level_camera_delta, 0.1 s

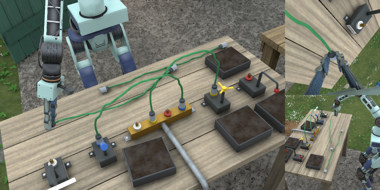R -428 812 699, -26 92 -30, -13 -34 -93, 23. Base. Camera 900, -6 71 71, 100 9 0

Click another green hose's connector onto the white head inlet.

R502493481494511486479
